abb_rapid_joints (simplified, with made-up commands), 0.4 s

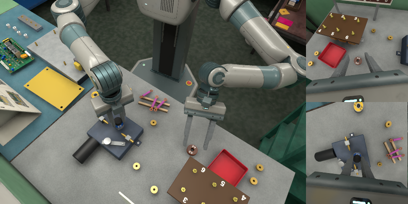R joints 90 -4 -85 59 -93 94 6, 687 109 86, 1 1 -100, -84 55 0, 29. L joints 60 63 -56 123 -132 89 68, 634 402 80, 56 16 -81, 28 -96 0, 62. Torso joints 583. Base. Camera 956 373 797, -48 -22 -85, -45 89 3
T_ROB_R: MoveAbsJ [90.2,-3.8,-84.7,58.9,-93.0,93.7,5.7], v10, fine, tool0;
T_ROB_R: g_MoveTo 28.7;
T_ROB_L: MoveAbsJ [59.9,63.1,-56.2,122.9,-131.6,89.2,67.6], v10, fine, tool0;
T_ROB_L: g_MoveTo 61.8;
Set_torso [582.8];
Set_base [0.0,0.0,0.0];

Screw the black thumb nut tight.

T_ROB_R: MoveAbsJ [90.2,-4.2,-84.8,58.0,-92.8,94.6,27.8], v10, fine, tool0;
T_ROB_R: g_MoveTo 0.0;
T_ROB_L: MoveAbsJ [59.9,63.2,-56.2,122.8,-131.6,89.1,67.5], v10, fine, tool0;
Set_base [-0.1,-0.1,0.0];
